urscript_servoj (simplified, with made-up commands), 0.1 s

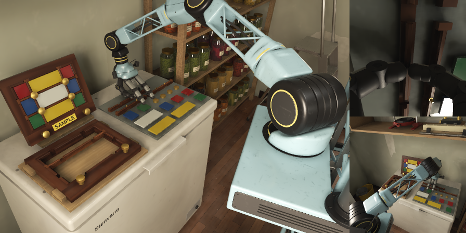R joints 45 74 39 62 -43 71 -169, 768 -372 876, -22 6 -97, -94 27 23, 1, tips 0 -14 158, 30 121 160, 0 10 160, -30 121 160. Torso joints 620. Base. Camera 141 690 1649, 28 -76 -58, -93 -37 4
servoj([0.7889, 1.2963, 0.6865, 1.0789, -0.7560, 1.2393, -2.9561])
rq_move(253)
set_thumb([0.000, -0.014, 0.158])
set_index([0.030, 0.121, 0.160])
set_middle([0.000, 0.010, 0.160])
set_ring([-0.030, 0.121, 0.160])
set_torso([0.620])
set_base([0.000, 0.000, 0.0000])

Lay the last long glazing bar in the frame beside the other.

servoj([0.7921, 1.2873, 0.6882, 1.0899, -0.7560, 1.2318, -2.9522])
rq_move(255)
set_thumb([0.000, -0.008, 0.155])
set_index([0.030, 0.113, 0.166])
set_middle([0.000, 0.001, 0.155])
set_ring([-0.030, 0.113, 0.166])
